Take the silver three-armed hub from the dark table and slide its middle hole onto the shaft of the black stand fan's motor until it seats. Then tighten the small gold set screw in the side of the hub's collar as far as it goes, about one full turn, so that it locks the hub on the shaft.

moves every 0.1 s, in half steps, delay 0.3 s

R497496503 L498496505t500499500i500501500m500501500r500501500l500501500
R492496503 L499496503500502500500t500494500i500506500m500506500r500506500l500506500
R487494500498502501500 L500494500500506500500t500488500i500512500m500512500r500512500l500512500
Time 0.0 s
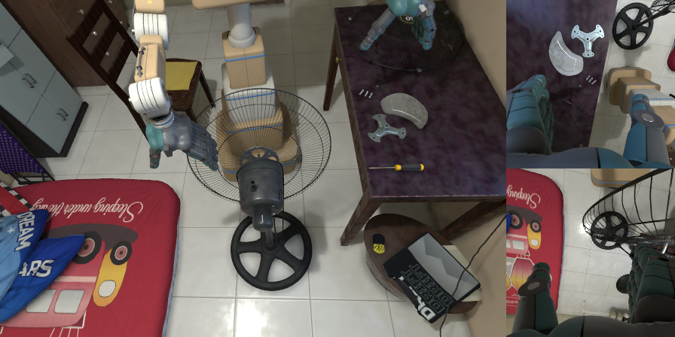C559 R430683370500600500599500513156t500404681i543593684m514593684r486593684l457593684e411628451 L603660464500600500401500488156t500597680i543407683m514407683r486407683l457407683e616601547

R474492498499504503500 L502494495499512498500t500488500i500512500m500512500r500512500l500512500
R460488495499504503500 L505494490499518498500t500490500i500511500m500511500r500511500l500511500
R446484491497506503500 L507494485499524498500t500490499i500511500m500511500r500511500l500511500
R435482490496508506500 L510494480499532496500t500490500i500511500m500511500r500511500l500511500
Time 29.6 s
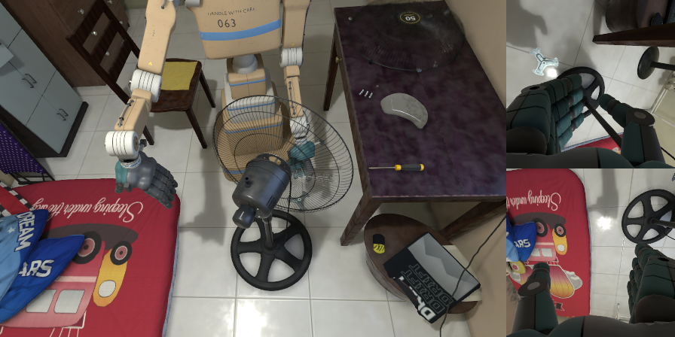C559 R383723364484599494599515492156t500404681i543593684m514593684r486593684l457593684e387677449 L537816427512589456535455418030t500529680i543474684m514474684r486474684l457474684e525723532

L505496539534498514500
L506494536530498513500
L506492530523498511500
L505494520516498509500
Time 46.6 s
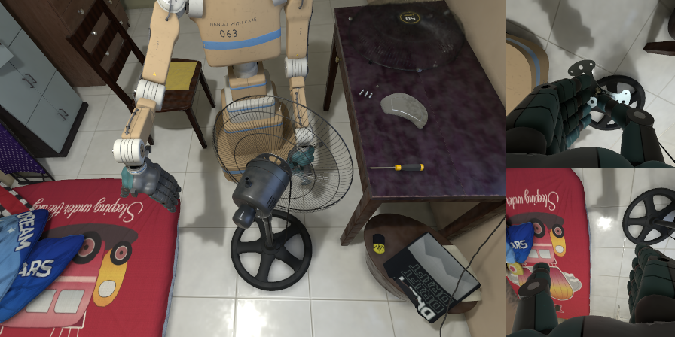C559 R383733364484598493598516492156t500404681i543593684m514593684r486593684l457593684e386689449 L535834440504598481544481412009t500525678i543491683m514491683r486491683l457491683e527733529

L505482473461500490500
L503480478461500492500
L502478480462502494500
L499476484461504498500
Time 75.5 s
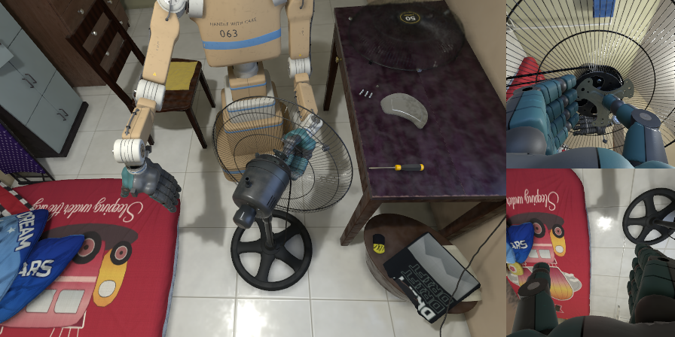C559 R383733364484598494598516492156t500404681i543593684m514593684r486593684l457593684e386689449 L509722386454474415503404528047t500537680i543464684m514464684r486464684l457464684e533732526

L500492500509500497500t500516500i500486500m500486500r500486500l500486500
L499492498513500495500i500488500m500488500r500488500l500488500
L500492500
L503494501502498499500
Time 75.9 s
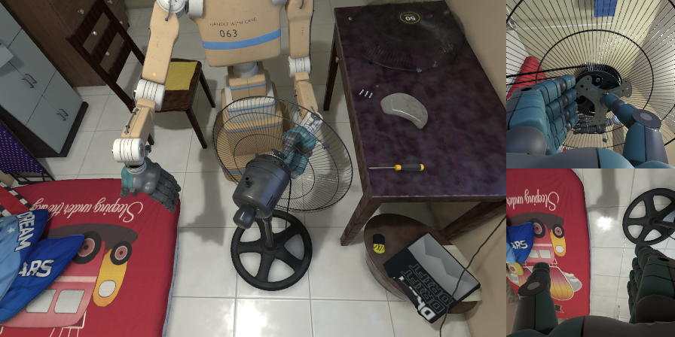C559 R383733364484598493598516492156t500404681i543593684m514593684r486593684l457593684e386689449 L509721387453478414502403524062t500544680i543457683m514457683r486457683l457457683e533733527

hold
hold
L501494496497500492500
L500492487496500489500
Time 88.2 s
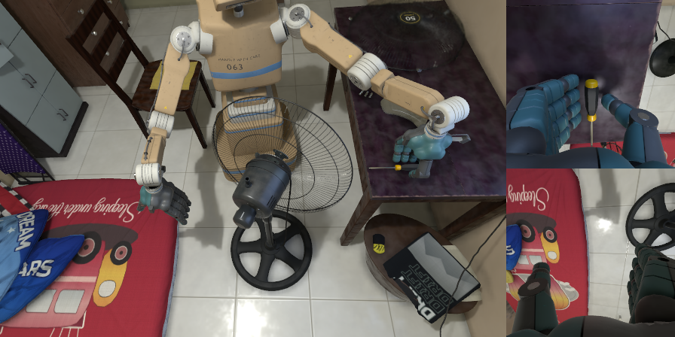C559 R383768364484598494598516493156t500404681i543593684m514593684r486593684l457593684e381729447 L621729383500600496495496400041t500535680i543468684m514468684r486468684l457468684e585685458

L496496506
hold
hold
L496494506
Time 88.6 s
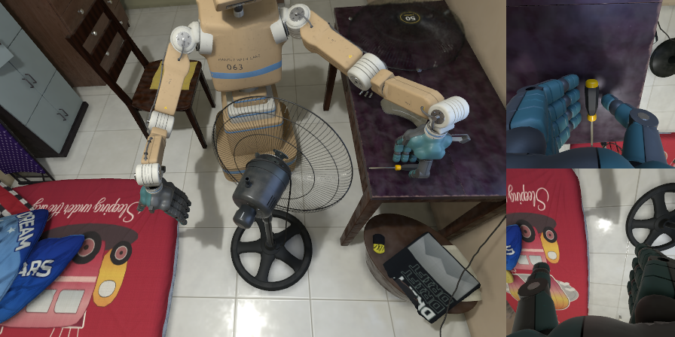C559 R384768364484598494598516493156t500404681i543593684m514593684r486593684l457593684e381729447 L621729383500600496495496400041t500535680i543468684m514468684r486468684l457468684e585685458

Lt500498500i500503500m500503500r500503500l500503500
Lt500495500i500505500m500505500r500505500l500505500
Li500505500m500505500r500505500l500505500
Lt500495500i500505500m500505500r500505500l500505500
Lt500495500i500505500m500505500r500505500l500505500
Li500505500m500505500r500505500l500505500
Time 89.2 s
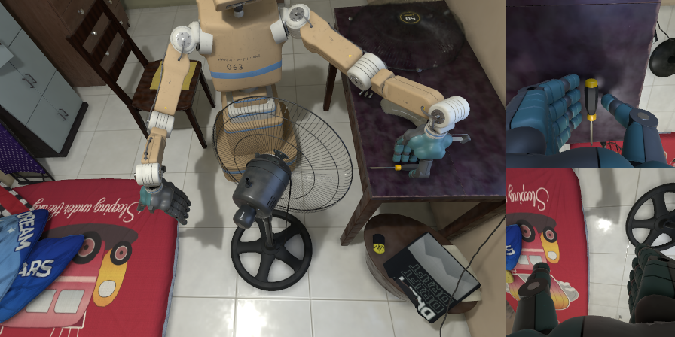C559 R384768364484598494598516493156t500404681i543593684m514593684r486593684l457593684e381729447 L621729383500600496495496400036t500533680i543471684m514471684r486471684l457471684e585685458

Lt500496500i500505500m500505500r500505500l500505500
Lt500496500i500505500m500505500r500505500l500505500
Lt500496500i500505500m500505500r500505500l500505500
Lt500501500i500505500m500499500r500505500l500505500
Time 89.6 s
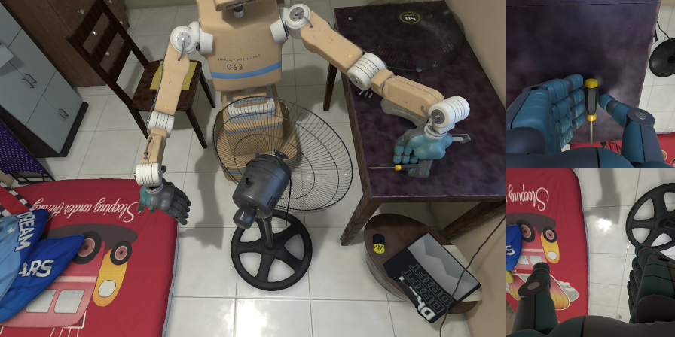C559 R384768364484598494598516493156t500404681i543593684m514593684r486593684l457593684e381729447 L621729383500600496495496400025t500528680i543477683m514477683r486477683l457477683e585685458

Lt500501500i500505500m500499500r500499500l500505500
Li500506500r500499500l500506500
hold
hold
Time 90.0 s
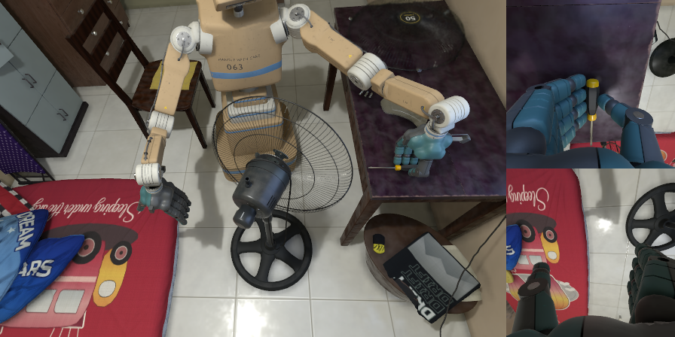C559 R383768364484598494598516493156t500404681i543593684m514593684r486593684l457593684e381729447 L621729383500600496495496400021t500528681i543481684m514481684r486481684l457481684e585685458

Li500506500l500506500
hold
Li500507499l500507499
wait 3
Lt500494499i500504499m500504499r500504499l500504499
Lt500483494i500508497m500508497r500508497l500508497
Lt500473489i500512495m500512495r500512495l500512495
Lt500472488i500513495m500513495r500513495l500513495
L496496508t500476490i500511496m500511496r500511496l500511496
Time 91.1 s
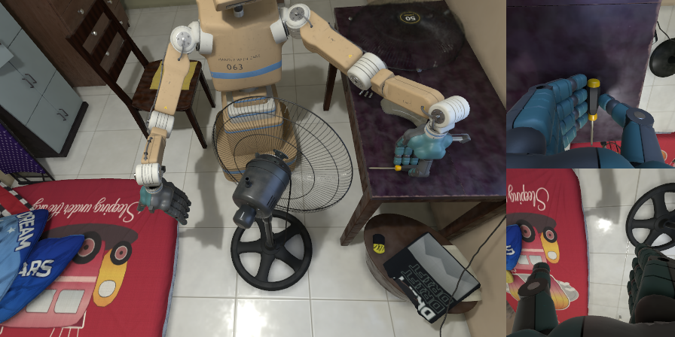C559 R384768364484598494598516493156t500404681i543593684m514593684r486593684l457593684e381729447 L621729383500600496495496400019t500527680i543483684m514483684r486483684l457483684e585685458

Lt500480492i500510496m500510496r500510496l500510496
Lt500483494i500508497m500508497r500508497l500508497
Lt500487496i500507498m500507498r500507498l500507498
Lt500490497i500505498m500505498r500505498l500505498
Lt500493499i500504499m500504499r500504499l500504499
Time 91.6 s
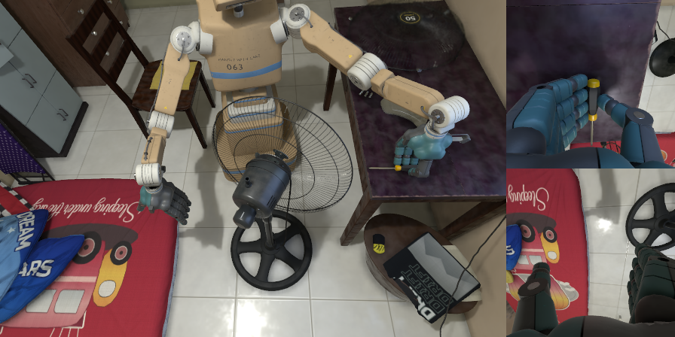C559 R384768364484598494598516493156t500404681i543593684m514593684r486593684l457593684e381729447 L621729383500600496495496400017t500526680i543484684m514484684r486484684l457484684e585685458

Lt500497499i500502499m500503499r500503499l500502499
L494496508
L492496509m500502499r500502499
hold
hold
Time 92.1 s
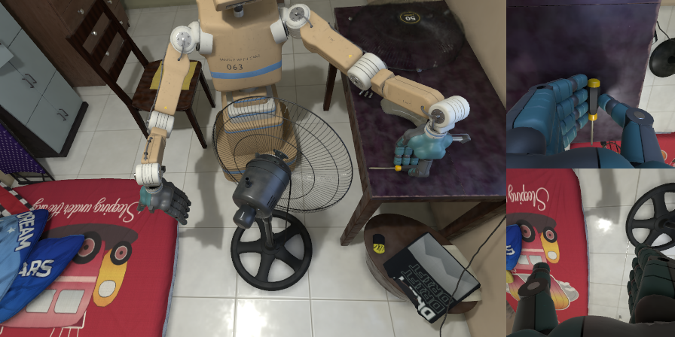C559 R383768364484598494598516493156t500404681i543593684m514593684r486593684l457593684e381729447 L621729384500600496495496400019t500528680i543484684m514483684r486483684l457484684e585685458

hold
Lt500497500i500501500m500501500r500501500l500501500
L495496504t500501500i500500501m500500501r500500501l500500501
Li500499500m500499500r500499500l500499500
L497498503t500502500i500498500m500498500r500498500l500498500
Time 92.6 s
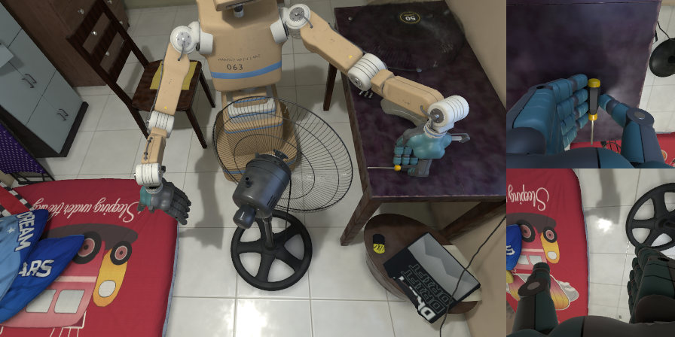C559 R384768364484598494598516493156t500404681i543593684m514593684r486593684l457593684e381729447 L621729384500600496495496400019t500528680i543484684m514483684r486483684l457484684e585686459

Lt500502499i500497499m500497499r500497499l500497499
L495498504t500503500i500497500m500497500r500497500l500497500
L496500506t500506500i500490500m500489500r500489500l500490500
L496502506t500504500i500491500m500488500l500491500
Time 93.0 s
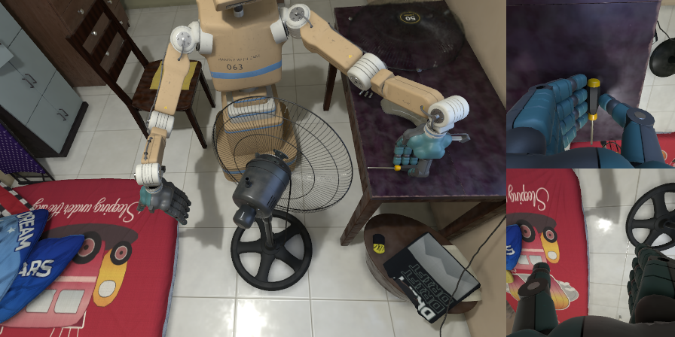C559 R383768364484598494598516493156t500404681i543593684m514593684r486593684l457593684e381729447 L621728383500600496495496400022t500529680i543482684m514482684r486482684l457482684e585685458

L496502506t500501501m500492500r500493500
L496502506t500499500i500497500
L496502508i500498500m500497500r500498500
Ll500499500
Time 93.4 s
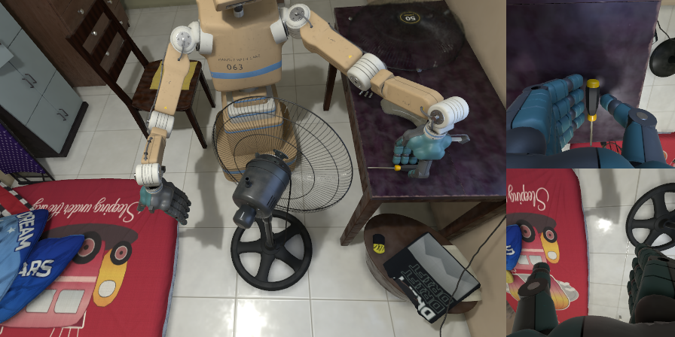C559 R383768364484598494598516493156t500404681i543593684m514593684r486593684l457593684e381729447 L621729383500600496495496400035t500533680i543473684m514473684r486473684l457473684e585685458

hold
Li500498500m500497500l500499500
Lt500497500i500502500m500501500r500502500l500502500
Lt500495500i500504500m500504500r500504500l500504500
Lt500495500
Lt500495500i500504500m500504500r500504500l500504500
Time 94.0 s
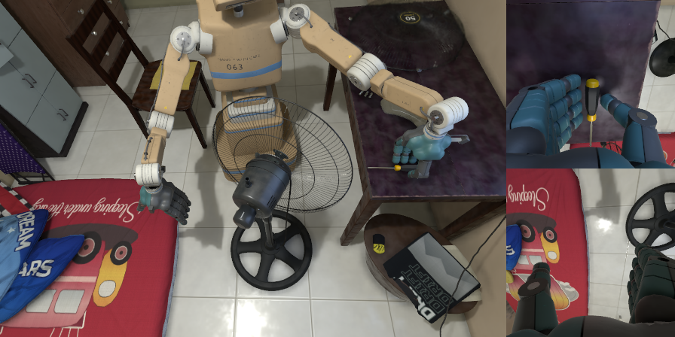C559 R383768364484598494598516493156t500404681i543593684m514593684r486593684l457593684e381729447 L621729383500600496495496400035t500532680i543472683m514472683r486472683l457472683e585685458

Lt500501500i500504500m500504500r500504500l500504500
Lt500501500i500504500m500504500r500504500l500504500
Li500504500m500504500r500504500l500504500
Li500504500m500504500r500504500l500504500
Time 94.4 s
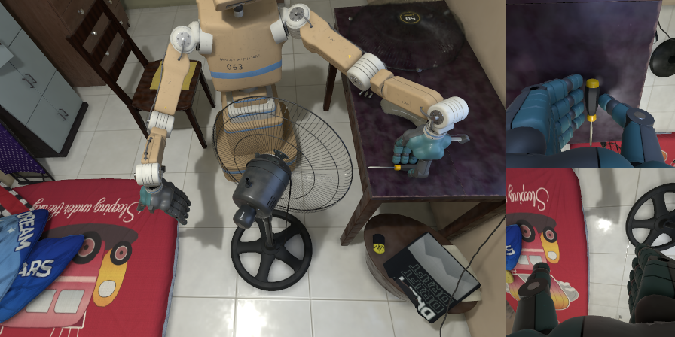C559 R383768364484598494598516493156t500404681i543593684m514593684r486593684l457593684e381729447 L621729383500600497495497400026t500528680i543476683m514476683r486476683l457476683e585685458

Li500504500m500500501r500504500l500504500
Li500504500m500498500r500504500l500504500
Li500504500r500499500l500504500
Li500505500r500499500l500505500
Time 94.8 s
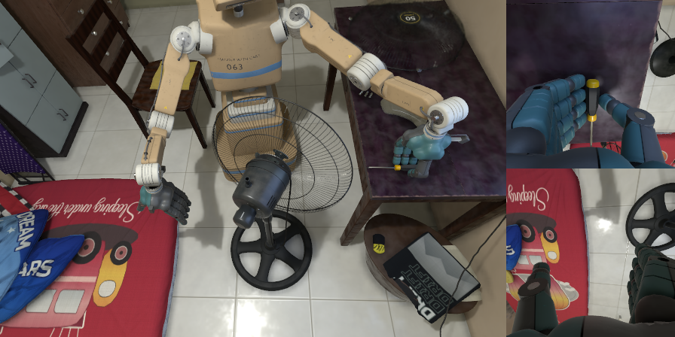C559 R383768364484598494598516493156t500404681i543593684m514593684r486593684l457593684e381729447 L621729383500600497495497400024t500530681i543480683m514480683r486480683l457480683e585685458

hold
hold
Lm500497500
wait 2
Lt500494498i500502499m500502499r500502499l500502499
Lt500483495i500507498m500507498r500507498l500507498
Lt500473489i500511496m500511496r500511496l500511496
Lt500473489i500512496m500512496r500512496l500512496
Li500513496m500513496r500513496l500512496
Lt500478491i500511496m500511496r500511496l500511496
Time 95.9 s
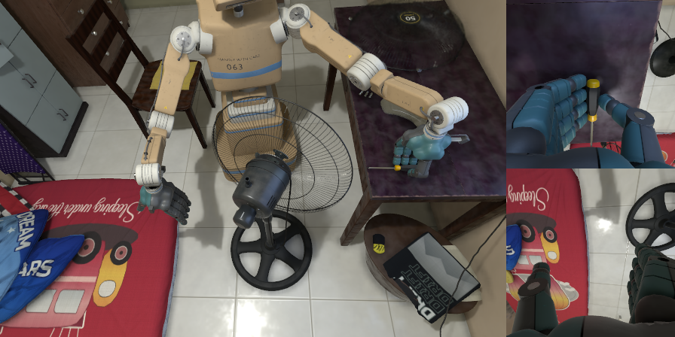C559 R383768364484598494598516493156t500404681i543593684m514593684r486593684l457593684e381729447 L621729383500600497495497400019t500527680i543482683m514482683r486482683l457482683e585685458

Lt500481493i500509497m500509497r500509497l500509497
Lt500484494i500508497m500508497r500508497l500508497
Lt500487496i500506498m500506498r500506498l500506498
Lt500491498i500505499m500504499r500504499l500505499
Lt500494499i500503499m500503499r500503499l500503499
L498502505503498501500t500497500i500502500m500501500r500501500l500501500
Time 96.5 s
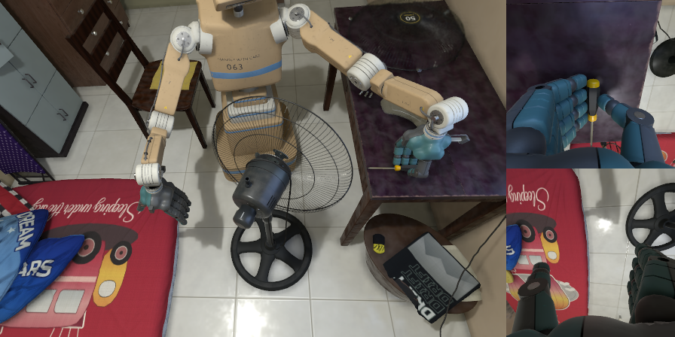C559 R383768364484598494598516493156t500404681i543593684m514593684r486593684l457593684e381729447 L621729383500600496495496400019t500527679i543482683m514482683r486482683l457482683e585685458

L496502506506500500500i500501499
L496504506506500500500
L494504508504500501500t500496499i500502499m500502499r500502499
L493504511r500503499e471440483
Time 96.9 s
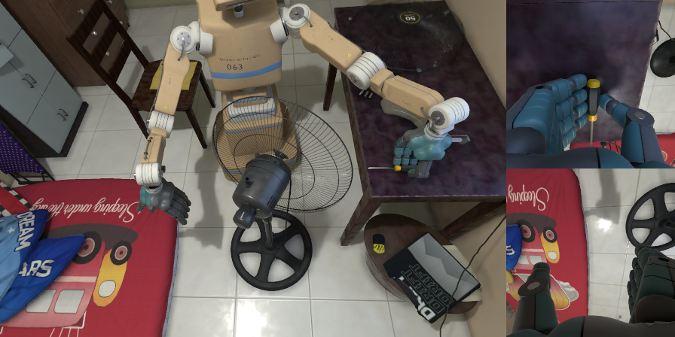C559 R383768364484598494598516493156t500404681i543593684m514593684r486593684l457593684e381729447 L621729383500600499496499400021t500528680i543482684m514482684r486482684l457482684e583681456

L493504511502500499500e474450486
Le476450485
Lt500498499r500502499
Lr500503499
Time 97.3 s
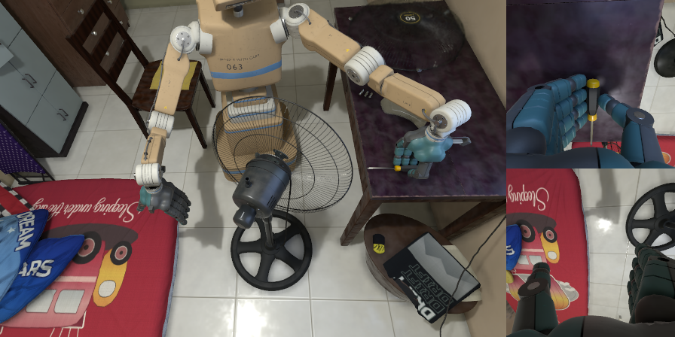C559 R383768364484598494598516493156t500404681i543593684m514593684r486593684l457593684e381729447 L621729383499600501496501400020t500527680i543481684m514481684r486481684l457481684e579671453

Lm500503499
Lt500497500
hold
hold
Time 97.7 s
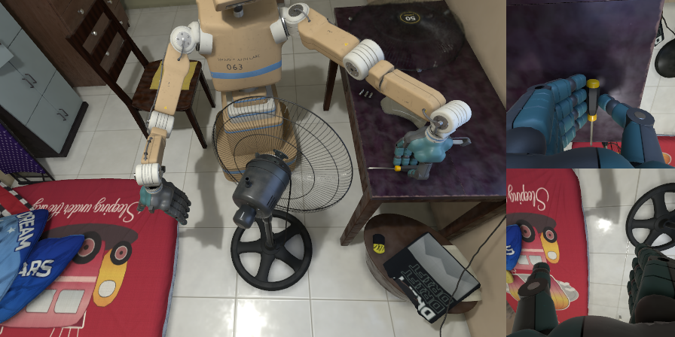C559 R383768364484598494598516493156t500404681i543593684m514593684r486593684l457593684e381729447 L621729383499600501496501400021t500528680i543481684m514481684r486481684l457481684e577667453

L497502510496500499500e523578513
L495500510493500498500
L496502518494500500500
L495498516494500502500
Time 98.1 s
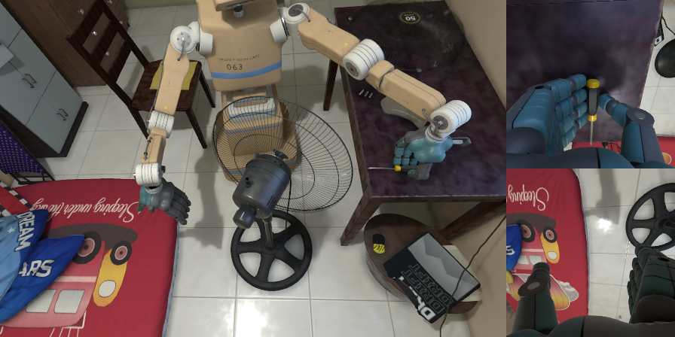C559 R383768364484598494598516493156t500404681i543593684m514593684r486593684l457593684e381729447 L621729382500600500496500400021t500528680i543482684m514482684r486482684l457482684e579673454

L496492514492500501500
L496484512487500500500
L493472517485500501500
L491466518485500501500
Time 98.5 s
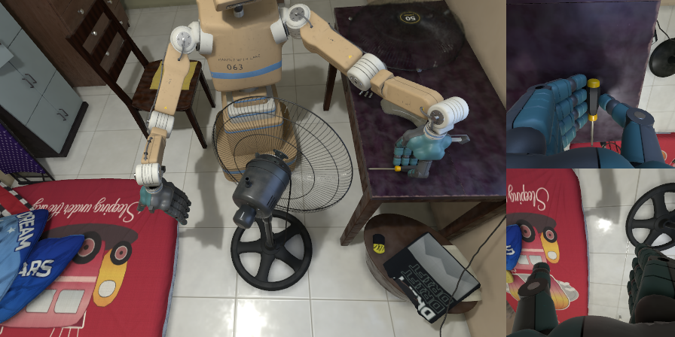C559 R384768364484598494598516493156t500404681i543593684m514593684r486593684l457593684e381729447 L621729383500600494495494400021t500529680i543482683m514482683r486482683l457482683e586687459

L494474513490500501500
hold
hold
L497496503
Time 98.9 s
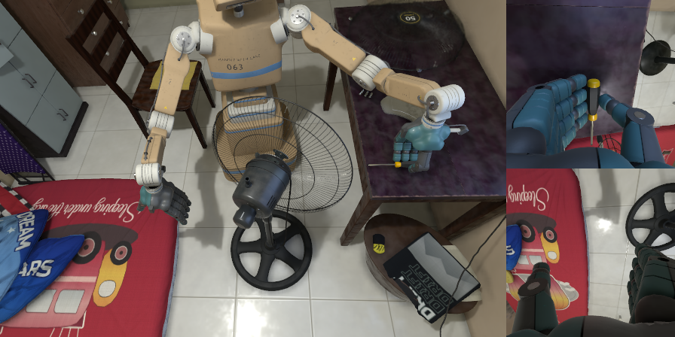C559 R384768364484598494598516493156t500404681i543593684m514593684r486593684l457593684e381729447 L620724386501599485495485401021t500529681i543482683m514482683r486482683l457482683e592693466

hold
L496494506496500499500
L494494508492500501500
L491494511485500501500
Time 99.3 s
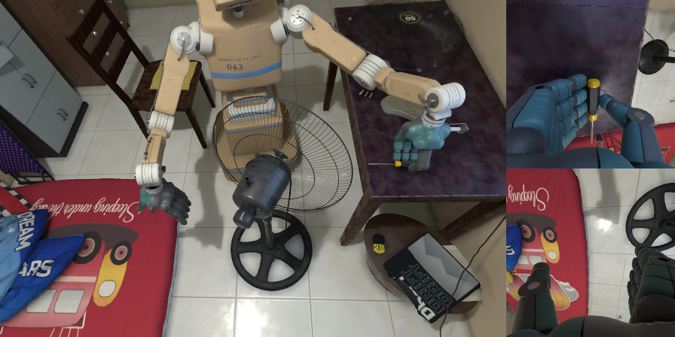C559 R384768364484598494598516493156t500404681i543593684m514593684r486593684l457593684e381729447 L620724386500599485495485401021t500529681i543482683m514482683r486482683l457482683e593693467

L489492512479500501500
L488490515475500502500
L486490515475500502500
L489492512482500502500
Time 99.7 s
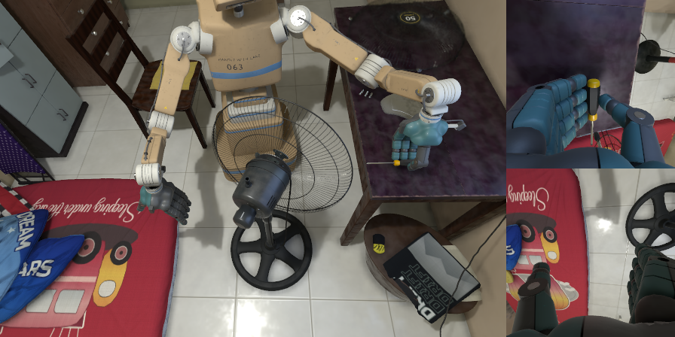C559 R384768364484598494598516493156t500404681i543593684m514593684r486593684l457593684e381729447 L618723387500597475495475403021t500529681i543482683m514482683r486482683l457482683e598699475

L492494509490500501500
hold
L497494503498502501500
Lt500494498m500503499r500503499l500502499
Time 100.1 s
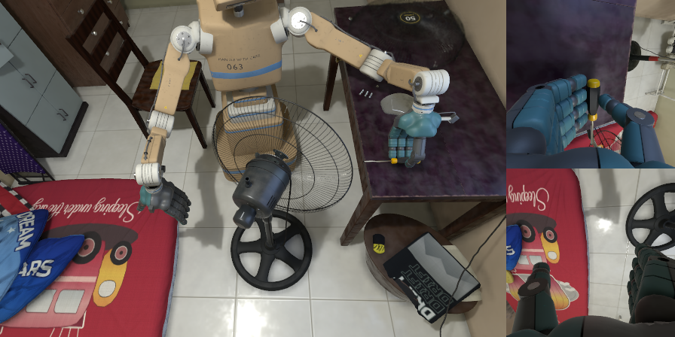C559 R383768364484598494598516493156t500404681i543593684m514593684r486593684l457593684e381729447 L616723389499593462496462407021t500529681i543482683m514482683r486482683l457482683e605702486

hold
L499498503t500493498i500503499l500503499
R499494503
R499488503e511488494 Le490502489
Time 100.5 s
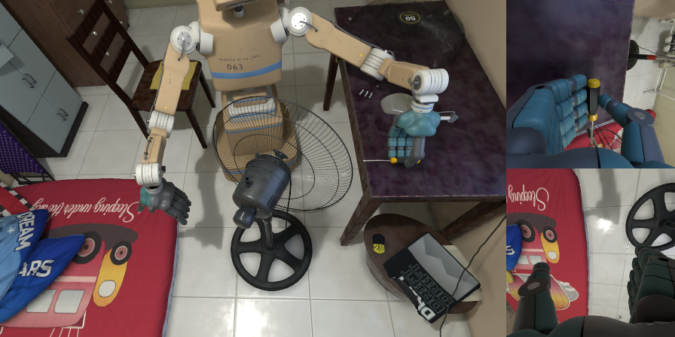C559 R384768364483598494598516493156t500404681i543593684m514593684r486593684l457593684e381729447 L616722389499592462495462408021t500528680i543482683m514482683r486482683l457482683e605702486

R499482503e511480494 Le489498491
R499478503e511474496 Le487496492
R499476503e513472495 L499498503e485496493
R498470501e513466495 L499498503e483492493
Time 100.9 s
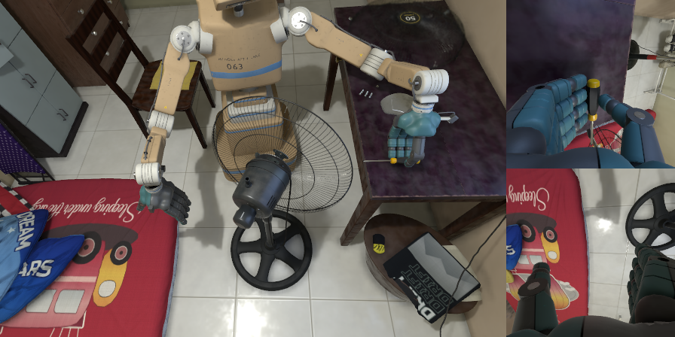C559 R384766364483598494598516493156t500404681i543593684m514593684r486593684l457593684e382727447 L616722389499592462495462408020t500528680i543482683m514482683r486482683l457482683e605701487

R498466501e514460497 L499498503500498500500e484490495
R499464503e514456497 L497498503e482488496
R499460503e514454497 Le482484496
R497458503e514452497 Le482484496
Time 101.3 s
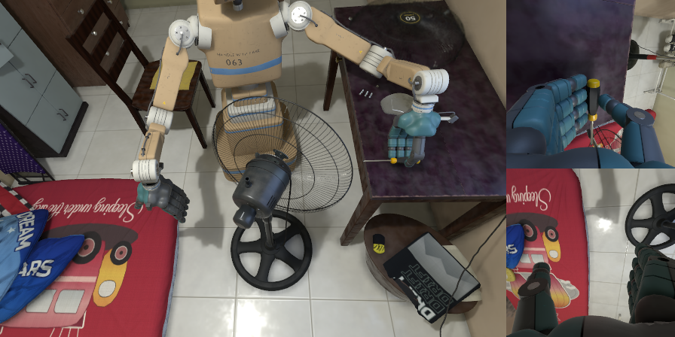C559 R384760364484598494598516493156t500404681i543593684m514593684r486593684l457593684e382721447 L616723389499592462495462408020t500528680i543482683m514482683r486482683l457482683e603699488

R499456503e514450497 L499496504e482482496
R499456503e514450497 Le480482496
R499454503e513448495 Le479482494
R499454503e513448495 Le479480494
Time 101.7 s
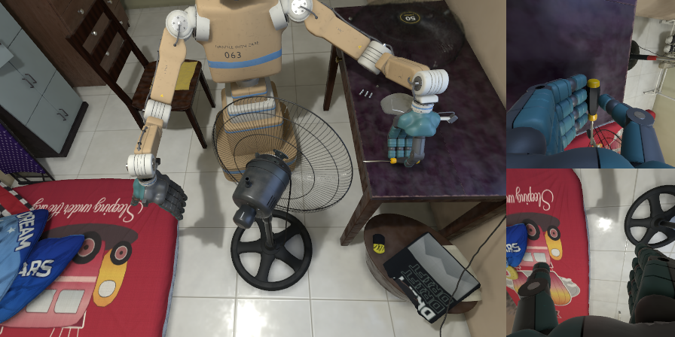C559 R384751364483598494598516493156t500404681i543593684m514593684r486593684l457593684e384711448 L616723389499592462496462408020t500528680i543482683m514482683r486482683l457482683e601695490

R499456503e513448495 Le479480494
R499456503e513448495 Le479478494
R499458503e513450495 Le479478494
R497460503e513450495 Le481478494
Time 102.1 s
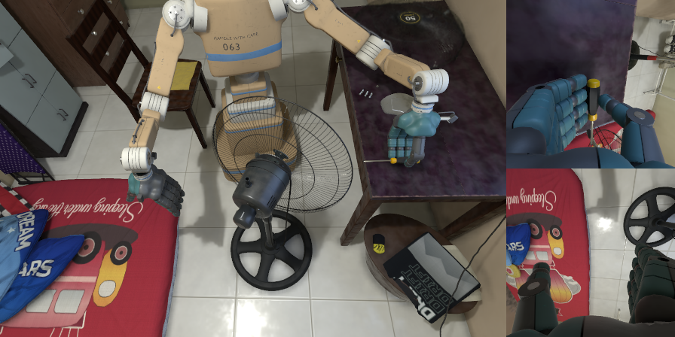C559 R384742364484598494598516493156t500404681i543593684m514593684r486593684l457593684e385701448 L616723389499592462496462408020t500528680i543482683m514482683r486482683l457482683e599690491

R497464503e513452495 L497494503e480476492
R499466503e514452497 Le480476492
R499472503e514456497 Le480476492
R499476503e513464495 Le484480491
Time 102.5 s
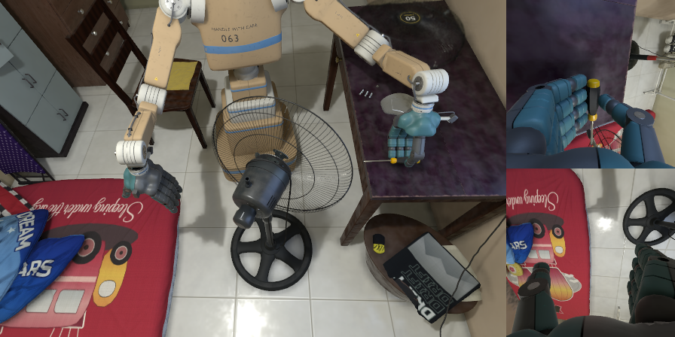C559 R384733364483598494598516493156t500404681i543593684m514593684r486593684l457593684e386691449 L616723389499592462496462408020t500528680i543482683m514482683r486482683l457482683e596685492

R499480503e511472494 Le486486490
R499484503e510478492 L499494503
R499488503e510482492 L499492503
hold
